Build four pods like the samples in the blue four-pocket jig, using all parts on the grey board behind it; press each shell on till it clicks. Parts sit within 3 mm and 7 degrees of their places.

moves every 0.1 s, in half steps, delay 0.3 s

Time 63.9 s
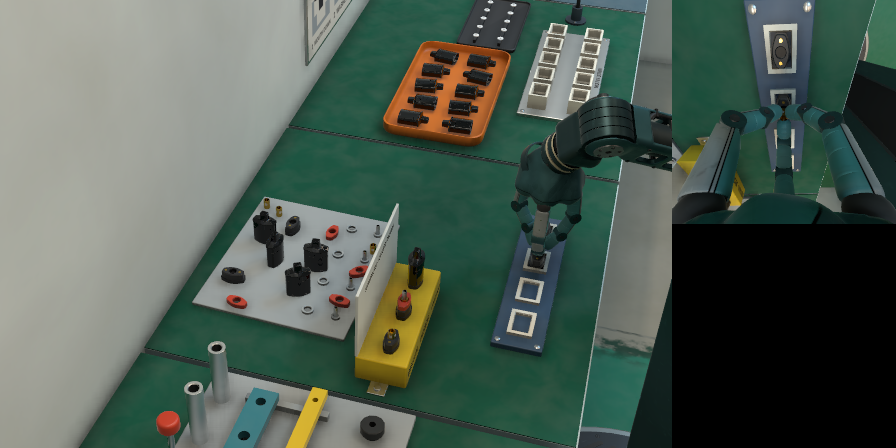C538 R575732537500600500565500424007t500488652i509505652m489506652e648692541

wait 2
R498502500
R498506500
R500510500
R500508500
R500506500
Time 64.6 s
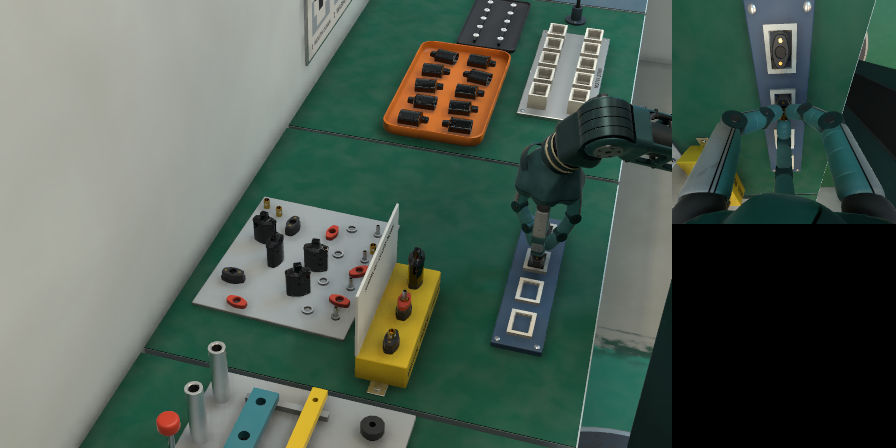C538 R575733537500600500565500424007t500489652i510506653m489506652e648692541

R500504500
hold
hold
Rt500502500i498498499m502498499
Rt500501500i499499500m501499500
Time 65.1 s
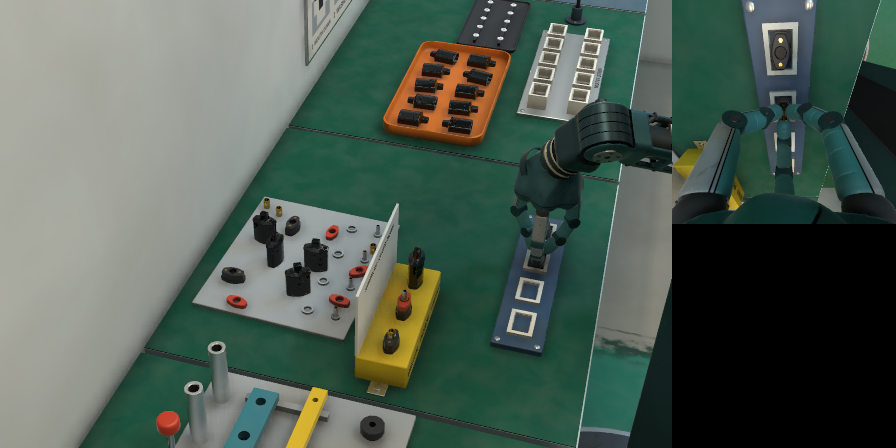C538 R575735537500600500565500424007t500489652i510506653m489506652e649692541

Rt500499500i501500500m499500500
Ri501501500m499501500
Rt500498499i502501499m498501499
Rt500497500i502501500m497501500
Rt500497500i503502500
hold
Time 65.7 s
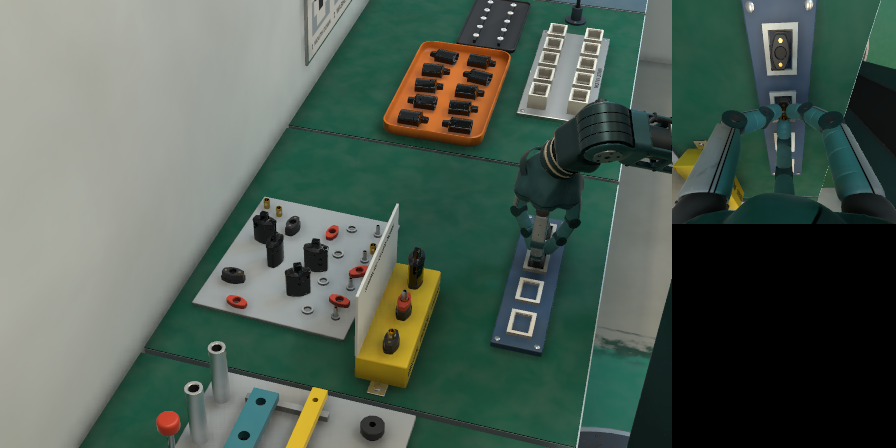C538 R575735537500600500565500424009t500488653i511506653m488507653e649692541

Rt500499500
hold
hold
R498484500
R492470502t500497500i502501500m498501500
R468462506500496500500t500494500i505503500m495503500
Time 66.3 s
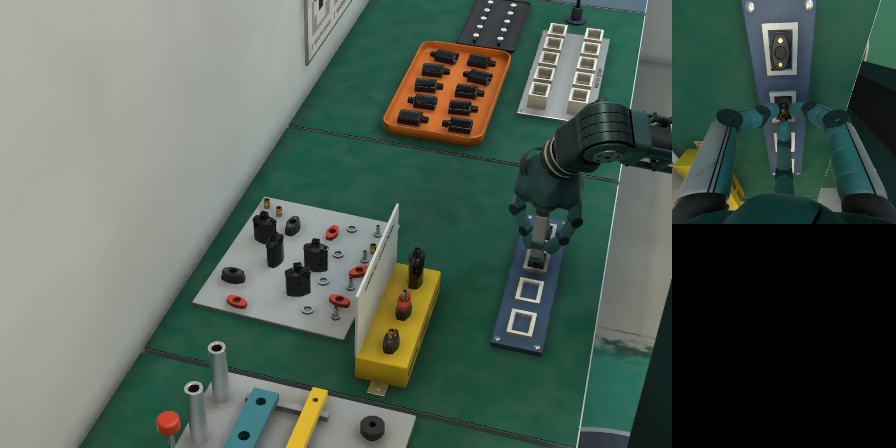C538 R575735537500600500565500424015t500484652i514508653m486508653e649692541

R443462512500494500500t500494500
R418462518500492500500
R404464520500490500500
R398468521500488500500
R399472523500488500500
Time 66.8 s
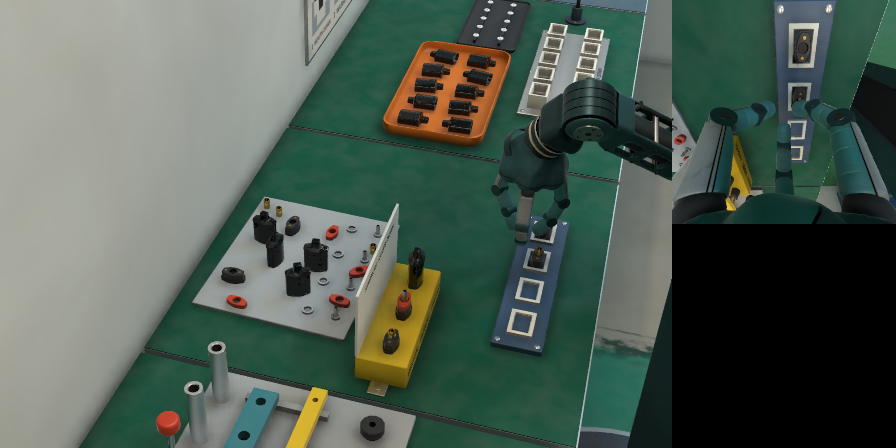C538 R567726539500600500567500426025t500479652i518510653m482510653e641696536

R399474523500488500500
R396476522500490500500
R396478522500490502500
R397480524500488502500
R397484524500488502500
